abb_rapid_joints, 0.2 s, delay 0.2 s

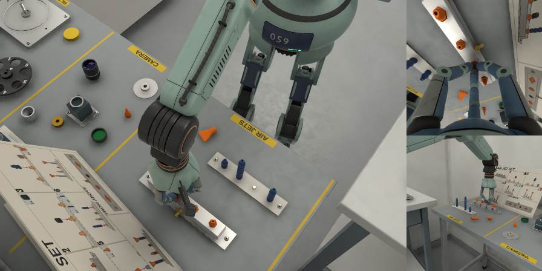R joints 9 54 55 1 63 70, 648 -102 56, 1 0 -100, 20 -98 0, 9, tips 0 -12 146, 11 7 146, -11 6 146. Torso joints 289. Camera 919 58 842, -46 -17 -87, -35 94 0
MoveAbsJ [8.7,54.1,54.7,1.2,63.5,69.5], vmax, fine, tool0;
g_MoveTo 8.6;
Set_thumb [0.0,-11.5,146.2];
Set_index [11.5,6.6,146.3];
Set_middle [-10.5,6.2,145.9];
Set_torso [288.7];

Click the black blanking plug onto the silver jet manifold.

MoveAbsJ [8.8,54.2,54.5,1.2,63.6,69.5], vmax, fine, tool0;
g_MoveTo 10.8;
Set_thumb [0.0,-13.8,146.3];
Set_index [13.6,7.7,146.5];
Set_middle [-12.8,7.3,146.1];
